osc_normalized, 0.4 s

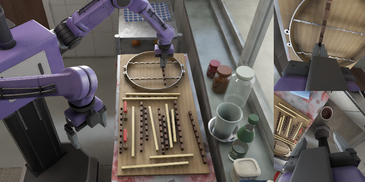R 538 -17 392, 0 0 -100, 0 -100 0, 94. L 283 663 68, 0 0 -100, -71 -71 0, 9. Base. Camera 971 -264 1074, -48 50 -73, 73 68 -1

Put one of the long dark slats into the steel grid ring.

[0.005, -0.007, -0.002, 0.000, 0.000, 0.000, -1.00, 0.012, -0.010, -0.093, -0.006, 0.003, -0.007, 1.00, 0.000, 0.000, 0.000]
